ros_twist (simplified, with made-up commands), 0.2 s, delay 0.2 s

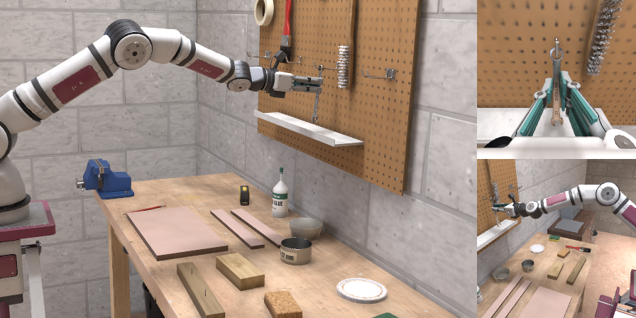R 135 -898 493, -1 -99 -13, -100 1 1, 12. Camera -1398 -7 697, 89 -38 -24, -39 -92 1

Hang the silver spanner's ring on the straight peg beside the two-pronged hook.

twist: {linear: {x: -0.001, y: -0.021, z: 0.000}, angular: {x: -0.06, y: 0.02, z: -0.02}}
gripper: {position: 0.000}
